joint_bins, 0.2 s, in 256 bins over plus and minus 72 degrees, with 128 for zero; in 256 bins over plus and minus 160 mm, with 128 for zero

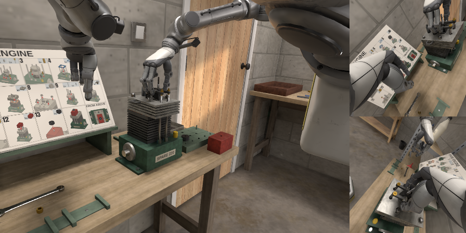R joints 100 51 -95 104 121 -38 -25, 615 -28 274, -3 0 -100, 10 100 0, 45, tips 13 19 134, 26 82 136, 7 79 135, -11 47 60. L joints 106 80 -116 129 60 -35 59, 597 234 293, 0 0 -100, -88 47 0, 8, tips 16 -34 134, 17 -70 136, 6 -47 79, -11 -44 71. Torso joints 691. Base. Camera 42 512 422, 64 -71 -29, -73 -68 6

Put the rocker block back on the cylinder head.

128 128 129 127 129 126 127 129 127 124 128 128 131 128 128 132 128 128 128 130 116 130 129 126 111 128 141 28 127 129 129 128 126 128 129 128 129 128 128 128 128 128 128 128
